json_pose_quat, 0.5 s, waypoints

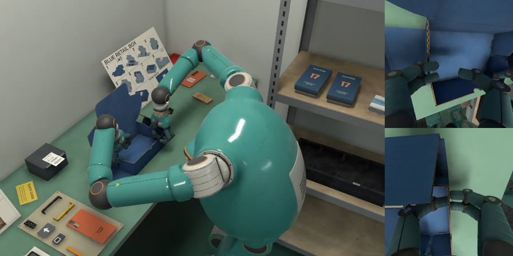R 380 -184 52, 4 2 -100, -98 19 -4, 0, tips 0 -8 128, 12 8 129, -12 7 130. L 487 -39 74, 1 -37 -93, -23 -91 36, 32, tips 0 25 130, 12 -25 131, -12 -25 130. Base. Camera -188 1023 1201, 26 -73 -63, -95 -33 -1
{"right": {"position": [0.380, -0.184, 0.052], "rotation": [0.020, -0.637, 0.771, -0.006], "gripper": 0.000, "thumb": [0.000, -0.008, 0.128], "index": [0.012, 0.008, 0.129], "middle": [-0.012, 0.007, 0.130]}, "left": {"position": [0.487, -0.039, 0.074], "rotation": [0.188, 0.976, -0.110, 0.028], "gripper": 0.032, "thumb": [0.000, 0.025, 0.130], "index": [0.012, -0.025, 0.131], "middle": [-0.012, -0.025, 0.130]}, "base": [0.000, 0.000, 0.000]}

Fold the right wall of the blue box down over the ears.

{"right": {"position": [0.380, -0.184, 0.049], "rotation": [0.019, -0.636, 0.771, -0.006], "thumb": [0.000, 0.002, 0.120], "index": [0.012, 0.000, 0.126], "middle": [-0.012, -0.003, 0.125]}, "left": {"position": [0.487, -0.039, 0.069], "rotation": [0.189, 0.975, -0.109, 0.025], "gripper": 0.034, "thumb": [0.000, 0.026, 0.130], "index": [0.012, -0.026, 0.132], "middle": [-0.012, -0.025, 0.132]}}
